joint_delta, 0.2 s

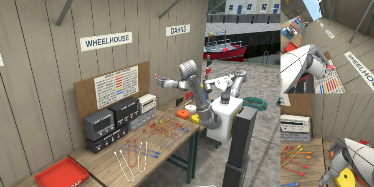R joints 88 108 -95 131 -115 41 -89, 491 -351 253, 18 38 -91, 91 -43 0, 71, tips 9 -10 133, 17 108 136, 7 47 81, -11 44 71. L joints 159 48 -125 124 -122 101 39, 560 180 657, 98 -4 20, -4 -100 0, 1, tips 16 -37 134, 18 -61 135, 7 -48 68, -11 -47 60. Torso joints 783. Base. Camera -377 1441 1168, 62 -69 -38, -75 -66 -3

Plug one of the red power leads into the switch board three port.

R499498500498499500500501t500500500i500505498m500500500r500500500 L520559549457492497380499t503462481i508538477m500500500r500500500 B500500500
